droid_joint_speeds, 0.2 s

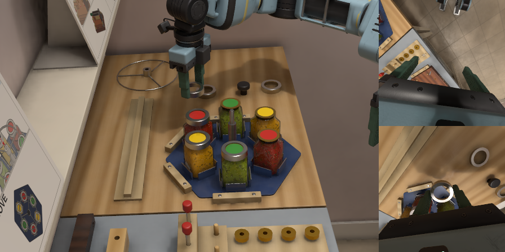R joints -28 83 69 96 87 -103 -107, 361 -620 103, 0 -1 -100, -96 -28 1, 53. L joints 143 7 -85 88 -66 98 -96, 431 -32 252, 0 0 -100, 0 100 0, 110. Torso joints 389. Base. Camera 1119 285 805, -52 -64 -57, -74 66 -6

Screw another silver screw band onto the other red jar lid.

[0.21, 0.08, 0.10, 0.57, 0.26, -0.30, -0.77, 0.60, 0.00, 0.00, 0.00, 0.00, 0.00, 0.00, 0.00, 0.00, 0.000, 0.000, 0.000, 0.00]
